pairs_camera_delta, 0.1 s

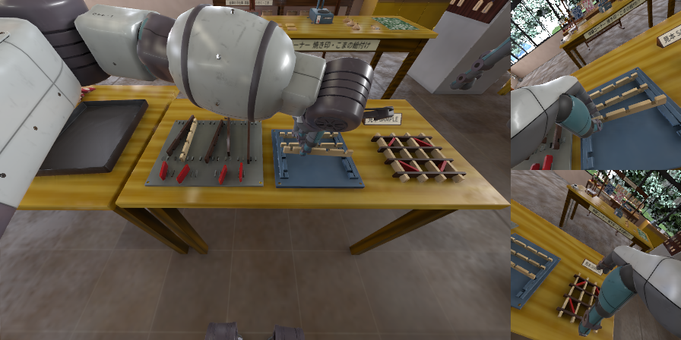R 465 -143 340, 0 61 79, 4 -79 61, 119, tips 21 -14 152, 30 130 154, 6 130 155. L 141 -68 510, 3 61 79, 12 78 -61, 0, tips 21 -45 153, 25 -69 155, 8 -56 79. Base. Head 3 52. Camera 421, 0 -61 -79

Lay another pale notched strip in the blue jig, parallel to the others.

R: position x=+0 y=+0 z=+1 thumb thumb_x=+0 thumb_y=+0 thumb_z=+0 index index_x=+0 index_y=+0 index_z=+0 middle middle_x=+0 middle_y=+0 middle_z=+0 | L: position x=-1 y=+1 z=+2 rotation rx=+0.5 ry=-0.3 rz=-0.4 thumb thumb_x=+1 thumb_y=-9 thumb_z=-3 index index_x=+1 index_y=+10 index_z=-3 middle middle_x=+0 middle_y=+0 middle_z=+0 | base forward=+0 left=+0 turn_left=+0.0
